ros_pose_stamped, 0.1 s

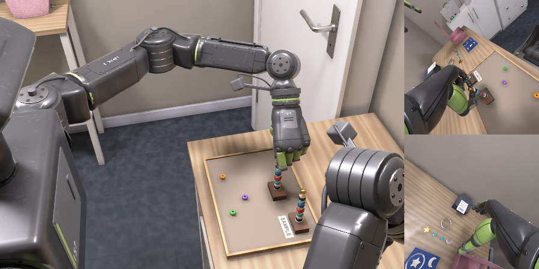R 573 -194 304, 0 0 -100, 100 0 0, 96, tips 15 -12 123, 21 106 124, 4 106 125, -13 107 122, -28 104 102. L 520 182 112, 0 0 -100, 11 99 0, 2, tips 18 -34 106, 18 -57 108, 6 -45 62, -10 -43 56, -22 -42 50. Base. Camera 271 -485 853, 9 73 -67, 98 -17 -5
right_pose: {position: {x: 0.5729, y: -0.1939, z: 0.3044}, orientation: {x: -0.707, y: -0.707, z: 0.001, w: 0.001}}
right_gripper: {position: 0.0960}
right_thumb: {thumb_x: 0.0150, thumb_y: -0.0120, thumb_z: 0.1231}
right_index: {index_x: 0.0211, index_y: 0.1056, index_z: 0.1242}
right_middle: {middle_x: 0.0040, middle_y: 0.1062, middle_z: 0.1253}
right_ring: {ring_x: -0.0125, ring_y: 0.1067, ring_z: 0.1216}
right_little: {little_x: -0.0282, little_y: 0.1044, little_z: 0.1022}
left_pose: {position: {x: 0.5205, y: 0.1820, z: 0.1122}, orientation: {x: -0.057, y: -0.998, z: 0.002, w: 0.002}}
left_gripper: {position: 0.0024}
left_thumb: {thumb_x: 0.0175, thumb_y: -0.0340, thumb_z: 0.1061}
left_index: {index_x: 0.0184, index_y: -0.0574, index_z: 0.1080}
left_middle: {middle_x: 0.0064, middle_y: -0.0453, middle_z: 0.0624}
left_ring: {ring_x: -0.0100, ring_y: -0.0432, ring_z: 0.0556}
left_little: {little_x: -0.0218, little_y: -0.0418, little_z: 0.0505}
base: {forward: 0.0000, left: 0.0000, turn_left: 0.000}

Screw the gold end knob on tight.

right_pose: {position: {x: 0.5726, y: -0.1938, z: 0.3046}, orientation: {x: -0.707, y: -0.707, z: 0.001, w: 0.001}}
left_pose: {position: {x: 0.5206, y: 0.1830, z: 0.1129}, orientation: {x: -0.039, y: -0.999, z: -0.001, w: 0.001}}
left_gripper: {position: 0.0053}
left_thumb: {thumb_x: 0.0185, thumb_y: -0.0310, thumb_z: 0.1061}
left_index: {index_x: 0.0184, index_y: -0.0604, index_z: 0.1080}
left_middle: {middle_x: 0.0065, middle_y: -0.0453, middle_z: 0.0623}
left_ring: {ring_x: -0.0101, ring_y: -0.0435, ring_z: 0.0555}
left_little: {little_x: -0.0214, little_y: -0.0418, little_z: 0.0504}
base: {forward: 0.0001, left: 0.0000, turn_left: 0.000}
